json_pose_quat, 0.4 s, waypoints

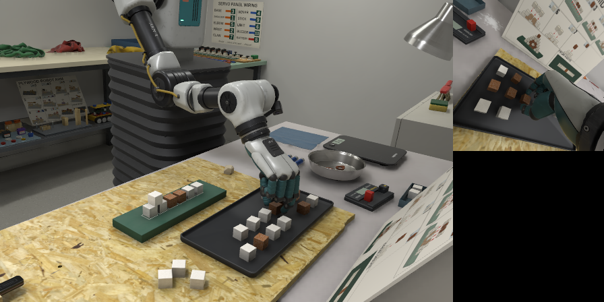R 656 -233 36, 0 0 -100, 100 2 0, 14, tips 15 27 124, 16 67 125, 6 43 74, -10 40 66, -22 39 59. Base. Camera 1059 -803 399, -65 67 -35, 70 71 6
{"arm": {"position": [0.656, -0.233, 0.036], "rotation": [0.001, -0.700, -0.714, -0.001], "gripper": 0.014, "thumb": [0.015, 0.027, 0.124], "index": [0.016, 0.067, 0.125], "middle": [0.006, 0.043, 0.074], "ring": [-0.010, 0.040, 0.066], "little": [-0.022, 0.039, 0.059]}, "base": [0.000, 0.000, 0.000]}

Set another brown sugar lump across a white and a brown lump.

{"arm": {"position": [0.656, -0.233, 0.035], "gripper": 0.009, "thumb": [0.015, 0.032, 0.124], "index": [0.015, 0.061, 0.125], "middle": [0.006, 0.044, 0.074], "ring": [-0.010, 0.041, 0.066], "little": [-0.021, 0.040, 0.059]}}
